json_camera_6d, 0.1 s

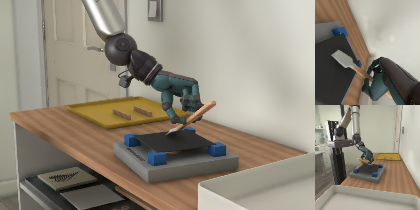R 78 44 1203, 32 90 -31, 89 -17 42, 4, tips 18 33 106, 19 59 108, 6 45 63, -10 43 56, -22 42 51. Base. Camera 419, 0 -98 -22
{"arm": {"position": [0.078, 0.044, 1.203], "rotation": [-0.328, 0.409, 0.852, 0.889, -0.171, 0.424], "gripper": 0.004, "thumb": [0.018, 0.033, 0.106], "index": [0.019, 0.059, 0.108], "middle": [0.006, 0.045, 0.063], "ring": [-0.010, 0.043, 0.056], "little": [-0.022, 0.042, 0.051]}, "base": [0.000, 0.000, 0.000]}

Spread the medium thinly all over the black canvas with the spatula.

{"arm": {"position": [0.125, 0.049, 1.182], "rotation": [-0.328, 0.408, 0.852, 0.890, -0.171, 0.424], "gripper": 0.000, "thumb": [0.018, 0.037, 0.104], "index": [0.020, 0.051, 0.104], "middle": [0.006, 0.045, 0.063], "ring": [-0.010, 0.044, 0.056], "little": [-0.022, 0.042, 0.051]}, "base": [0.000, 0.000, 0.000]}
